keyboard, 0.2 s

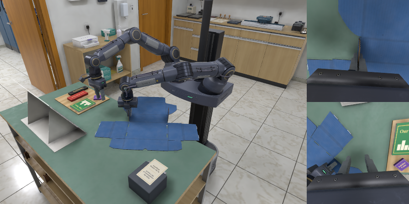R -313 630 1060, 9 99 -7, -76 12 64, 40. L -144 730 1029, 1 99 14, 100 -1 -5, 2. Base. Camera 770, 0 53 85, 100 0 0

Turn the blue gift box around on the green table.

L> d8 w13 e8 x2
